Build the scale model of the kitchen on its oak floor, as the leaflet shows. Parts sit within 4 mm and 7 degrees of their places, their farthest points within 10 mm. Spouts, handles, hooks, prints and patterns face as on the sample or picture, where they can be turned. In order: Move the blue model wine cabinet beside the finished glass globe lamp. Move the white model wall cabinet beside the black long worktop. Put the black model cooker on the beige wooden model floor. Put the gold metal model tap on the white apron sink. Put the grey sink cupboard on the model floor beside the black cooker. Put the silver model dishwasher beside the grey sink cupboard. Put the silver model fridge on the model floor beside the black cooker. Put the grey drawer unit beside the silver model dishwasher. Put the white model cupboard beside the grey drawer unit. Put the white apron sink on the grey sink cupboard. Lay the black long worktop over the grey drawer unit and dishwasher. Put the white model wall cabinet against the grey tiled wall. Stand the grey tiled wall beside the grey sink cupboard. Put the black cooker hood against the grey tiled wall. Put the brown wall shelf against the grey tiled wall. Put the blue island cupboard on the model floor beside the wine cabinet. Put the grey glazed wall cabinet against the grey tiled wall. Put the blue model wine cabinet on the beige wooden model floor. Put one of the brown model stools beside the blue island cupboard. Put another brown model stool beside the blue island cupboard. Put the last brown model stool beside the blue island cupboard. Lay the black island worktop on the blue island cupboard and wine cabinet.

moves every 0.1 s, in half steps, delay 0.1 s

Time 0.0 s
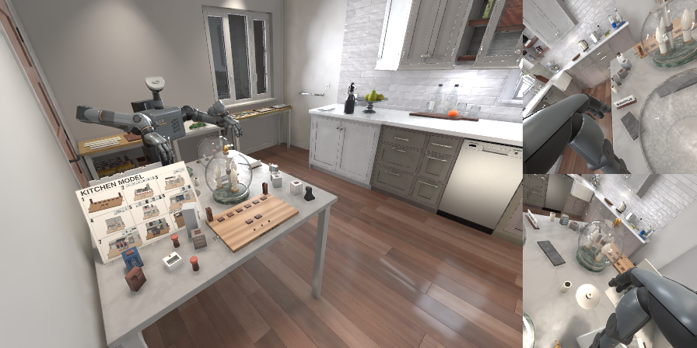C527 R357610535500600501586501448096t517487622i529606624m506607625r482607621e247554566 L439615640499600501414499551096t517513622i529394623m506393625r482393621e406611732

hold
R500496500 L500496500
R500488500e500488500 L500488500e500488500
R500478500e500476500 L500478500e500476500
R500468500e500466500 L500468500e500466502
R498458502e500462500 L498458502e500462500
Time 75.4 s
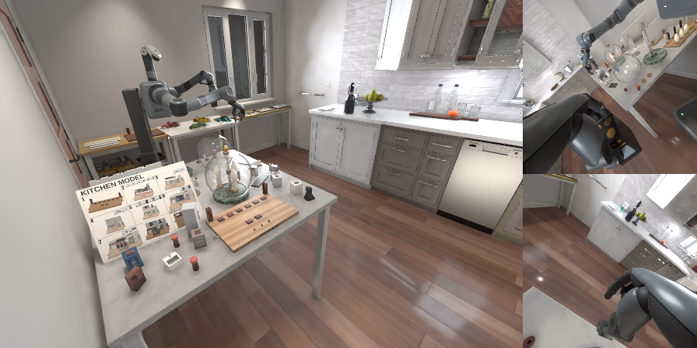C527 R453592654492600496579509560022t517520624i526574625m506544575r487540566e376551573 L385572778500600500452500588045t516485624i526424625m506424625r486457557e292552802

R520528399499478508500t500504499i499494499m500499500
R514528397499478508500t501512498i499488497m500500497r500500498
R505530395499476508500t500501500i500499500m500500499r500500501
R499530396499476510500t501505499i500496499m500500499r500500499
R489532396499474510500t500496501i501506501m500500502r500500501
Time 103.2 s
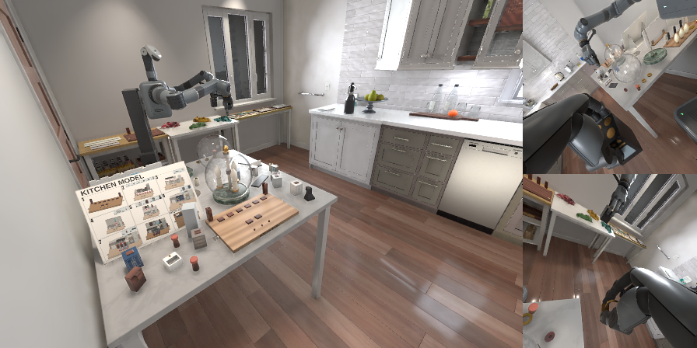C527 R433581663500600500503500600001t518534624i525559624m506545563r486543556e377542572 L385572778500600500452500588045t516485624i526424624m506424625r486457557e292552802

Li500510499m499510498 B509500517
R502500502 Li500511498m499511497 B516500530
R504502508 L502502506i500511498m499511497 B522501542
R505502510 B528501553
B532502560
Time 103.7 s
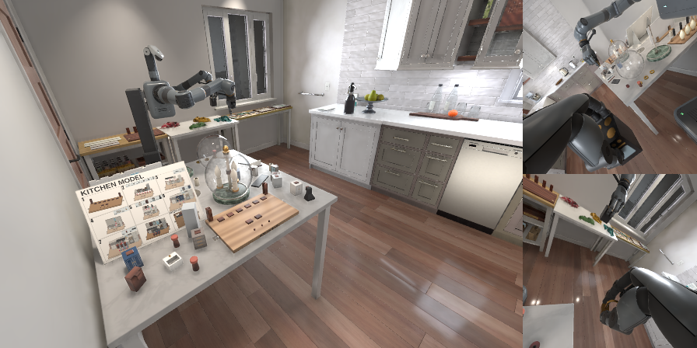C527 R439581676500600501495499600001t518534623i525559624m506545563r486543556e391542582 L381571787500600500446500584045t516485624i526424625m506424625r486457557e288552804

B536502565
B540503571
R498500502 L496498500 B542503575
B542503577
Li500510498m499511497 B542503576
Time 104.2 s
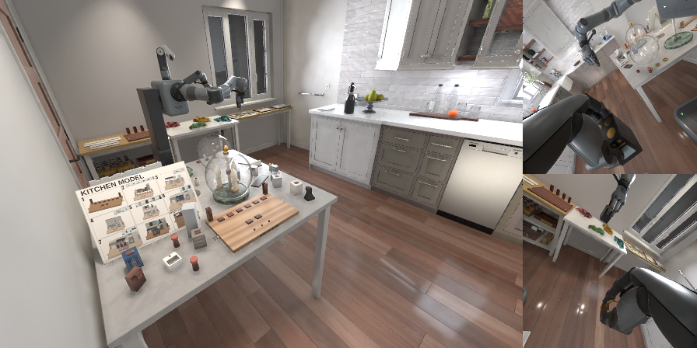C527 R450581725500600500470500595001t518534623i525559624m506545563r486543556e428542621 L366571817500600500426500567045t516485624i526424625m506424625r486457557e271552809

Li500510498m499511497 B542503575
Li500510498m499510497 B540503572
Li500510499m499510498 B537503566
R498498496 Li500510499m499510498 B533502559
Li500511499m499510498 B528502550
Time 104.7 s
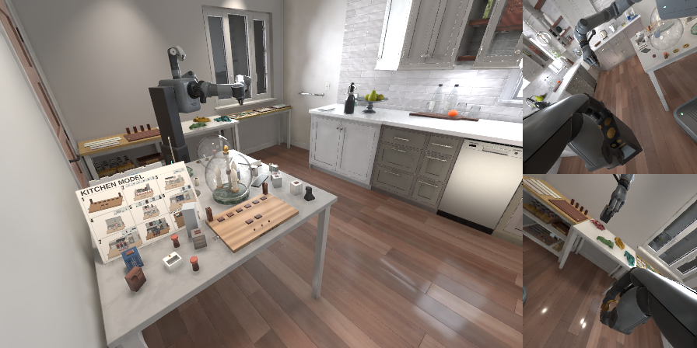C527 R448581780500600500444500583001t518534623i525559624m506545563r486543556e456542673 L342572844500600500410500544045t517485624i526424625m506424625r486457557e253552809

L500498496i500511498m499511497 B524502541
Li500511498m499511497 B518501531
R502498494 L502496496i500511498m499511497 B511501518
Li500510498m499511497 B505501508
R501498492502502500500 L503496492i500510498m499511497 B503501501
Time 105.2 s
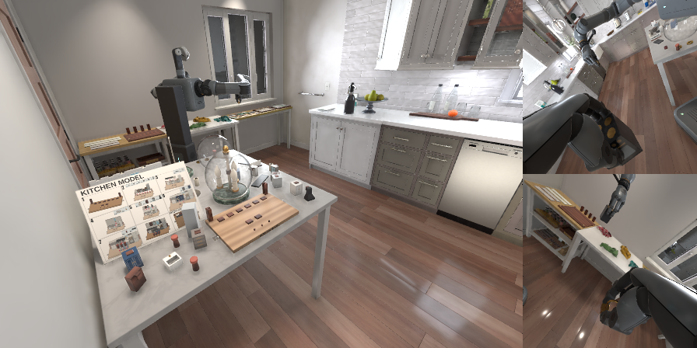C527 R441581807500600500433500574001t518534623i525559624m506545563r486543556e465542702 L327572856500600499405500530045t517485624i526424625m506424625r486457557e244552808

R501498492 Li500510498m499510497 B505501495
R500498498500500500500 L500498498i500510498m499510497 B509501490
Li500510499m499510498 B513501483
R502504508 Li500510499m499510498 B518500477
R504504502 L504502506i500511499m499511498 B523500471
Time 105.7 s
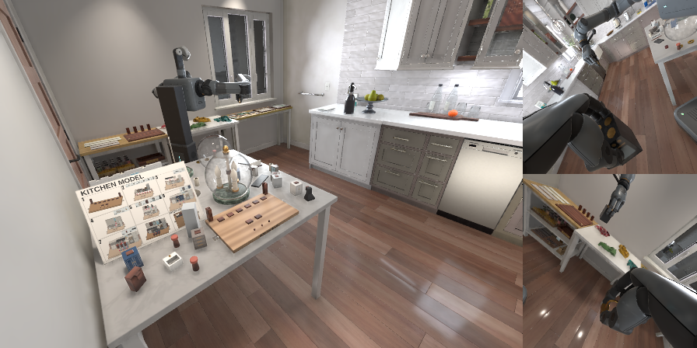C527 R444581806500600500434500575001t518534623i525559624m506545563r486543556e466542702 L330571857500600500405500531045t517485624i526424624m506424625r486457557e247552813

Li500511498m499511497 B527500466
R504500498 Li500511498m499511497 B530499460
Li500511498m499511497 B533499454
Li500510498m499510497 B537498450
L504500500i500510498m499510497 B541498447
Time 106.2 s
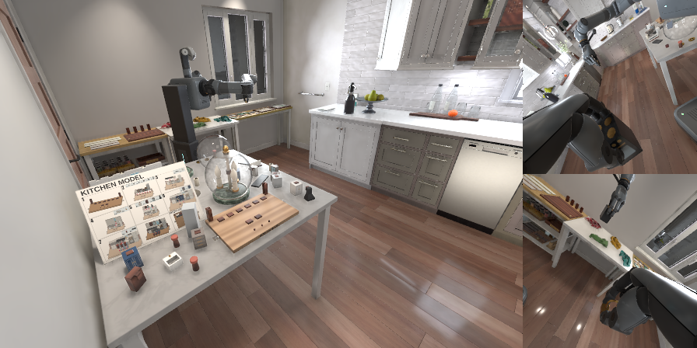C527 R462581807500600500444500583001t518534623i525559624m506545563r486543556e470542700 L355572871500600500410500543045t517485624i526424625m506424625r486457557e267552837

Li500510498m499510497 B545497443
Li500510498m499510498 B548497441
Li500510498m499510498 B551496437
Li500510499m499511498 B554496435
Li500511498m499511497 B557496433
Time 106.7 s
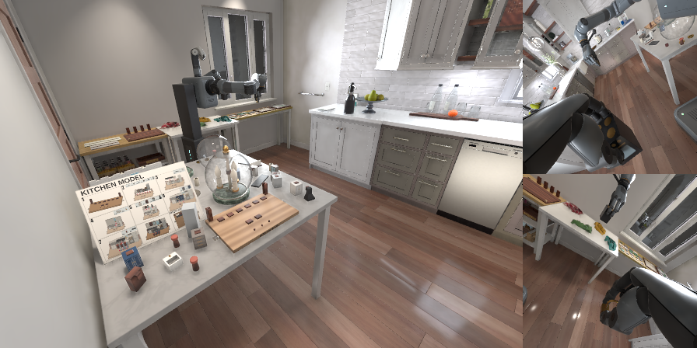C527 R490581801500600500462500593001t518534623i525559624m506545563r486543556e476542694 L399572886500600500420500561045t517485624i526424624m506424625r486457557e305552870

Li500511498m499511497 B559495432
R502500498 Li500511498m499511497 B561495428
Li500510499m499510498 B564494426
Li500510499m499510498 B565494427
L504498496i500510498m499511497 B566494426
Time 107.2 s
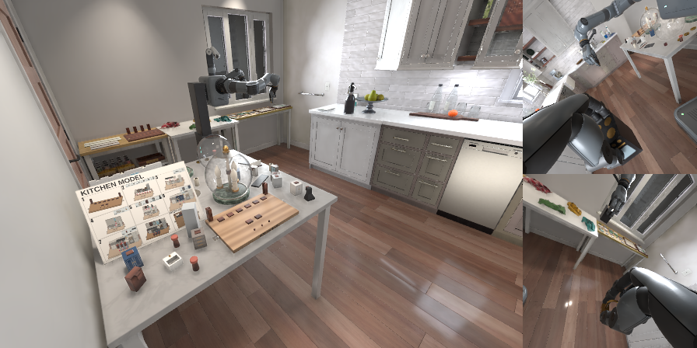C527 R524581784500600500489500599001t518534623i525559624m506545563r486543556e482542685 L459572890500600500440500580045t517485624i526424625m506424625r486457557e365552900

Li500511498m499511497 B567494426
R500500496 Li500511498m499511497 B569494424
Li500510498m499511497 B570494423
Li500510498m499511497 B570494422
Li501510498m499511497 B570494422
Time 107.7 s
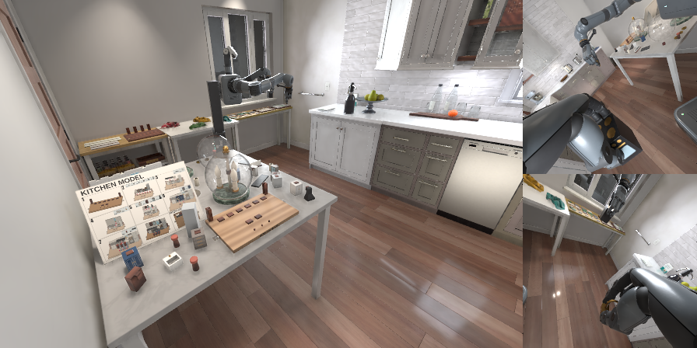C527 R556581756500600500519500598001t518534623i525559624m506545563r486543556e487542674 L526572877500600500466500594045t517485624i526424625m506424625r486457557e439552914

Li501510499m499511498 B570494422
Li501510499m499511498 B570494422
Li501510498m499511497 B569494423
Li500511498m499511497 B568494424
Lt501478496i501511498m499511497 B566494425
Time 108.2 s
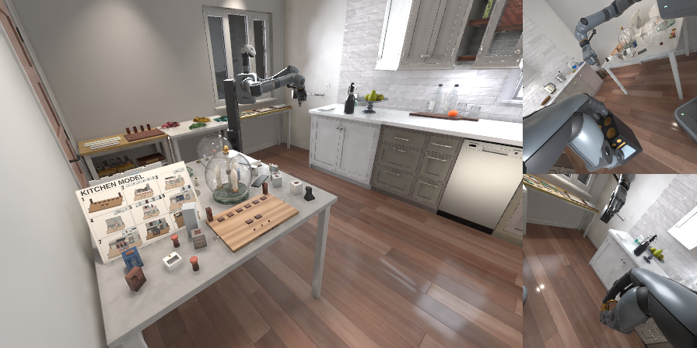C527 R579581718500600500548500588001t518534623i525559624m506545563r486543556e488542662 L588572842500600500497500600045t517485624i526424625m506424626r486457557e516552905

Li501510498m499510497 B565494427
Li501510498m499511497 B565495430
Lt502478496i501510498m499511497 B563495434
Rt501507498m500500501 Li501510499m499511497 B561496435
L498498500i501510499m499511497 B558496437
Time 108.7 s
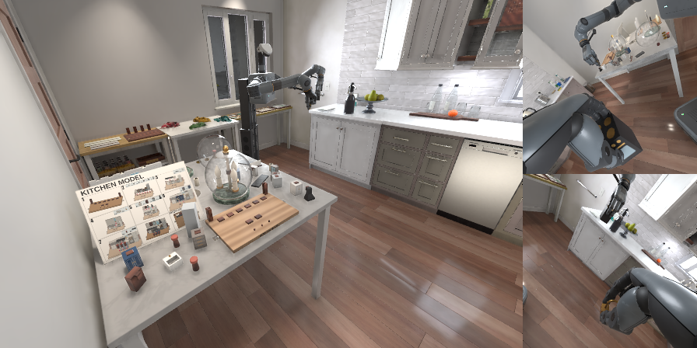C527 R589581677500600500572500570001t518534623i525559624m506545563r486543556e485542650 L633572793500600500526500596045t516485624i526424624m506424625r486457557e583552875

Li501510499m499511497 B556496440
Li501510498m499511497 B553497443
R496498500 Li501510498m499511497 B551497448
Li501510498m499511497 B548497451
L498498502i501510498m499511497 B544498454
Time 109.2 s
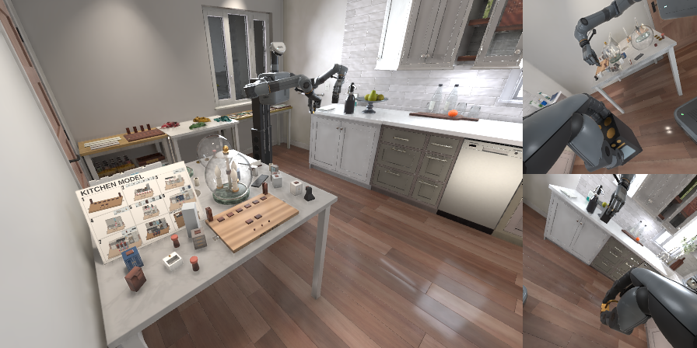C527 R587581642500600500587500550001t517534623i525559624m506545564r486543556e480542641 L659572744500600500549500587045t516485624i526424624m506424625r486457557e631552835

R498500502 Li501510498m499511497 B540498459
Li501510499m499511497 B537499462
L496498504i501510499m499511497 B534499466
Li501510499m499511497 B530499471
Li501510498m499511497 B526499474
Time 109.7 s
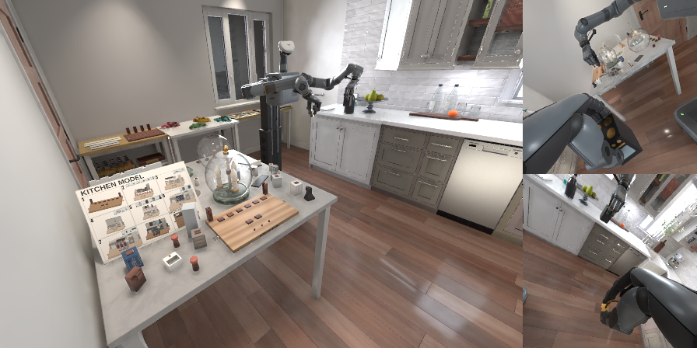C527 R581581618500600500594500534001t517534623i525559624m506545564r486543556e476542636 L670572705500600500564500577045t516485624i526424625m506424625r486457557e658552800

R500498502 Li501510498m499511497 B522500479
Li501510498m499511497 B518500484
R500498504 L498496506t503478496i501510498m499511497 B514500487
Li501510499m499511497 B510500489
Li501510499m499511497 B506500493
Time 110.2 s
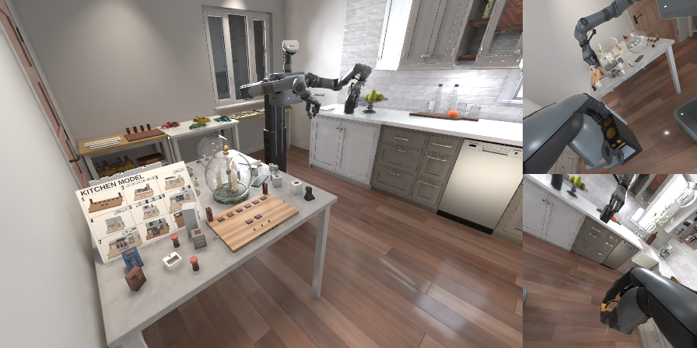C527 R577581606500600500597500526001t517534623i525559624m506545564r486543556e474542633 L673572685500600500570500571045t516485624i526424624m506424625r486457557e669552781

Lt502478496i501510499m499511498
Li501510498m499511497 B503500498
Li501510498m499511497 B508500499
Li501510498m499511497 B515500501
Li501510499m499511498 B520500504
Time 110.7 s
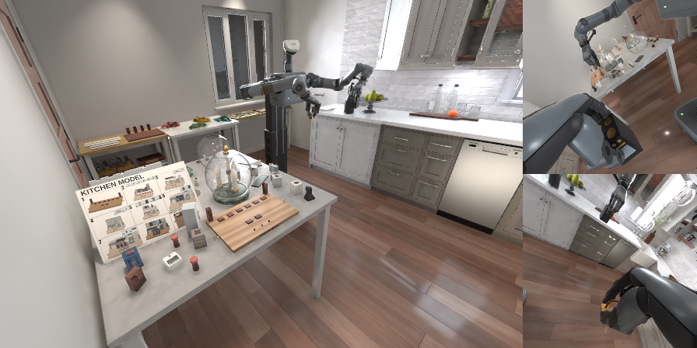C527 R577581604500600500597500525001t517534623i525559624m506545564r486543556e475542631 L674571683500600500571500570045t517485624i526424624m506424625r486457557e671552777

Li501510499m499511497 B525500507
Lt501478496i501510499m499511497 B531501510
Li501511498m499511497 B536501511
Li501510498m499511497 B540501511
Li501510498m499511497 B544501510
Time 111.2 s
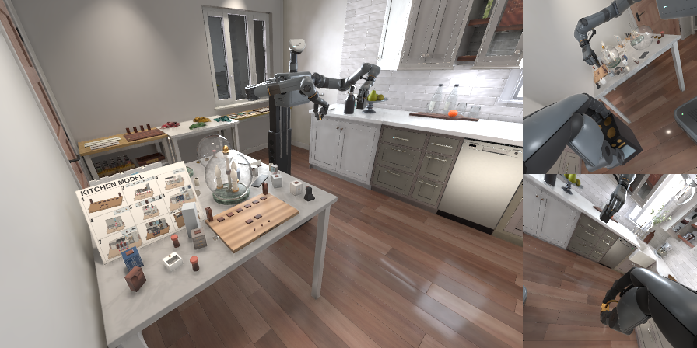C527 R589581592500600500597500526001t517534623i525559624m506545564r486543556e486542619 L684572672500600500570500571045t516485624i526424625m506424625r486457557e680552767

Li501510498m499511497 B548501511
Li501510499m499511497 B552501511
Li501510499m499511497 B556501511
Li501510499m499511497 B559502512
Li501510498m499511497 B561502511
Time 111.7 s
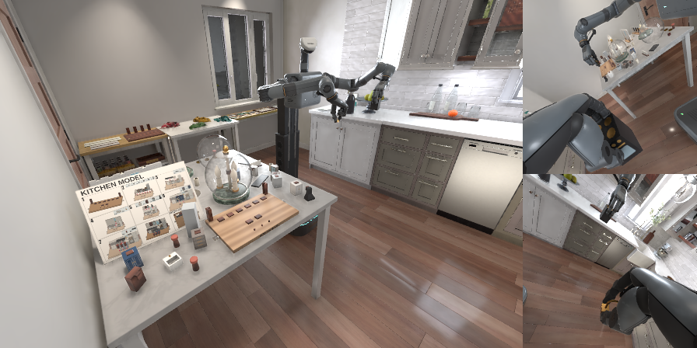C527 R611581573500600500596500529001t517534623i525559624m506545564r486543556e507542595 L704572656500600500568500574045t516485624i526424625m506424625r486457557e697552751

Li501510498m499511497 B564502510
Lt502478496i501510498m499511497 B566501508
Li501510498m499511497 B567501509
Li501510499m499511497 B568501510
Li501510499m499511497 B569502512
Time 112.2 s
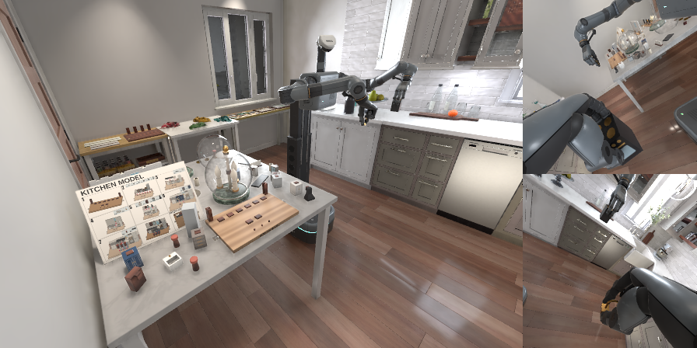C527 R642581548500600500594500533001t517534623i525559624m506545564r486543556e536542567 L731572635500600500564500577045t516485624i526424624m506424625r486457557e719552730

Li501510499m499511497 B569501511
Li501510498m499511497 B569501510
Li501510498m499511497 B568501509
Li501510498m499511497 B567501511
Li501510499m499511497 B565501510
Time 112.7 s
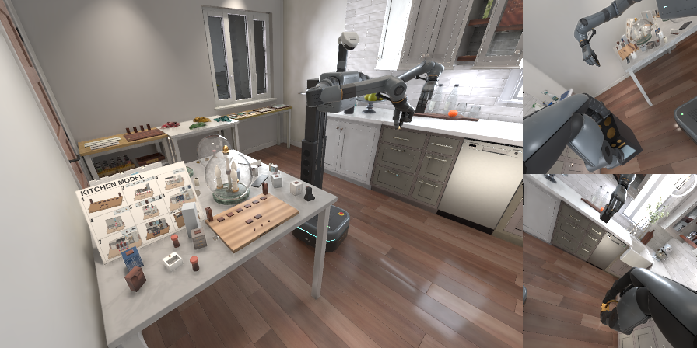C527 R675581524500600500593500538001t517534623i525559624m506545564r486543556e569542537 L760572615500600500561500579045t516485624i526424625m506424625r486457557e744552709

Li501510499m499511497 B564501510
Li501510499m499511497 B561501509
Li501510498m499511497 B558501508
Li501510498m499511497 B554501508
R496498502 Li501510498m499511497 B551501508
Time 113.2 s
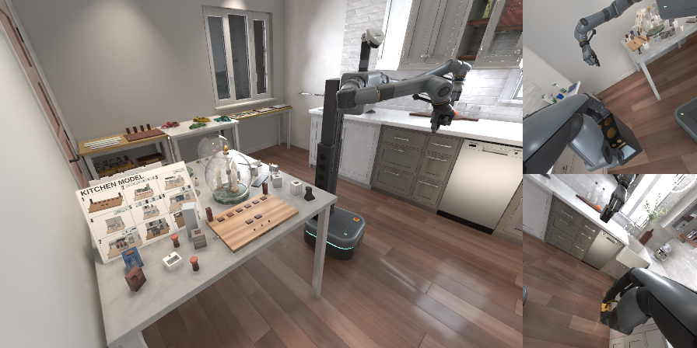C527 R706581503500600500591500541001t517534623i525559624m506545564r486543556e599542512 L787572597500600500558500582045t516485624i526424625m506424625r486457557e767552690

Li501510498m499511497 B547501506
Li501510499m499511497 B543501506
Li501510499m499511497 B538501505
Li501510499m499511497 B533500504
Li501510498m499511497 B529500503
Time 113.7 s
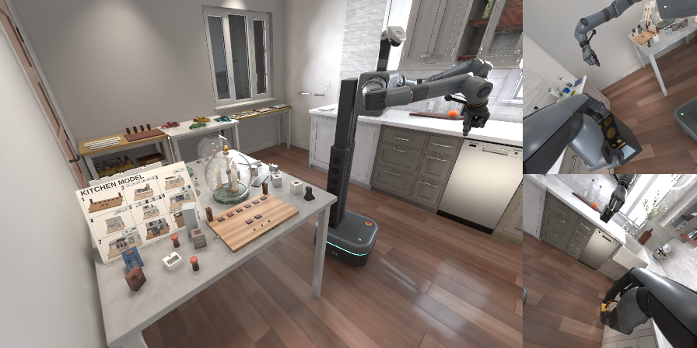C527 R729581488500600500590500544001t517534623i525559624m506545564r486543556e622542495 L808572585500600500555500584045t516485624i526424625m506424625r486457557e785552678

Li501510498m499511497 B524500503
Li501510498m499511497 B518500503
Li501510499m499511497 B512500502
Li501510499m499511497 B507500502
Li501510499m499511497
